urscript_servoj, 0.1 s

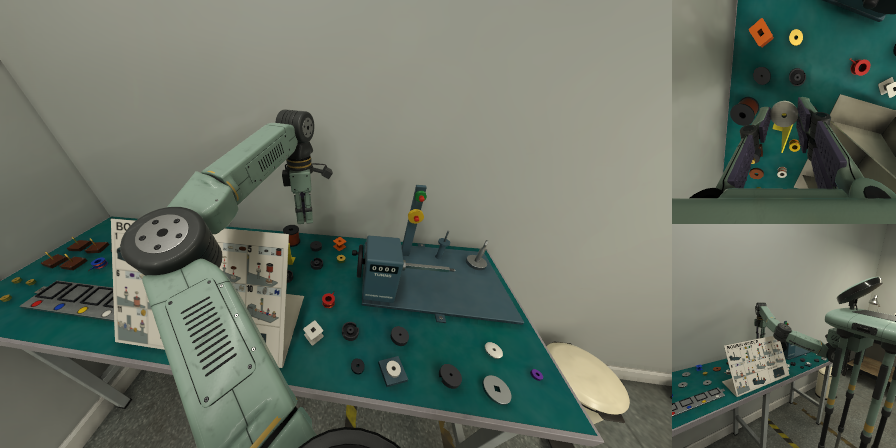R joints -56 107 81 72 76 103 55, 787 184 189, 1 -1 -100, -96 -27 -1, 34. Torso joints 609. Base. Camera 243 13 555, 80 11 -58, 14 -99 0
servoj([-0.9814, 1.8759, 1.4109, 1.2561, 1.3204, 1.8020, 0.9680])
rq_move(183)
set_torso([0.609])
set_base([0.000, 0.000, 0.0000])

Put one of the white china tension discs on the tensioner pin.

servoj([-0.9828, 1.8754, 1.4101, 1.2558, 1.3201, 1.8017, 0.9695])
rq_move(199)
set_base([0.004, -0.030, -0.0002])
